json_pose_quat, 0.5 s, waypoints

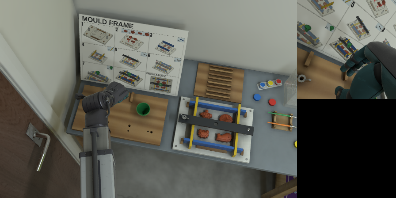R 672 142 86, 0 -1 -100, 96 -27 0, 30, tips 15 25 122, 24 70 123, 7 70 123, -9 31 78, -19 32 70. Base. Camera 165 -93 1318, 40 8 -92, 18 -98 -1
{"arm": {"position": [0.672, 0.142, 0.086], "rotation": [0.004, 0.798, 0.602, -0.004], "gripper": 0.030, "thumb": [0.015, 0.025, 0.122], "index": [0.024, 0.070, 0.123], "middle": [0.007, 0.070, 0.123], "ring": [-0.009, 0.031, 0.078], "little": [-0.019, 0.032, 0.070]}, "base": [0.000, 0.000, 0.000]}

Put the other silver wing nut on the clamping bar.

{"arm": {"position": [0.675, 0.207, 0.046], "rotation": [0.001, 0.713, 0.702, 0.000], "little": [-0.018, 0.032, 0.070]}, "base": [0.000, 0.000, 0.001]}
